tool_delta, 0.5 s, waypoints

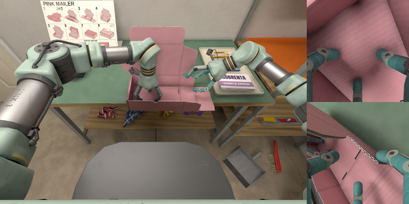R 190 457 479, -74 67 8, 67 74 -1, 69, tips 0 -43 146, 37 21 146, -37 21 146. L -21 508 429, 0 100 0, 4 0 100, 69, tips 0 42 147, 37 -22 147, -36 -22 146. Base. Head 0 52. Camera 525, 0 79 61, 100 0 0

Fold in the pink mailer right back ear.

R461472522507516534501t500500500i500500500m500500500 L501499510500500500501t500500500i500501500m499501501 B500500500
